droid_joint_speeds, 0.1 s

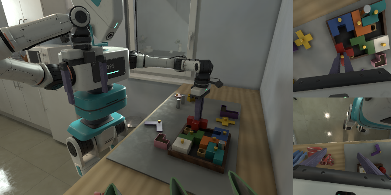R joints 130 55 -85 123 -49 107 -105, 285 -215 304, 0 0 -100, 0 100 0, 128. L joints 83 39 -75 85 83 -100 -134, 525 230 102, 0 1 -100, 1 -100 -1, 13. Torso joints 392. Base. Camera 831 -539 537, -59 71 -38, 77 64 -1

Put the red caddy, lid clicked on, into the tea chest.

[0.00, 0.00, 0.00, 0.00, 0.00, 0.00, 0.00, 0.00, -0.04, 0.00, -0.01, 0.00, -0.03, 0.04, 0.00, 1.00, 0.000, 0.000, 0.000, 0.00]
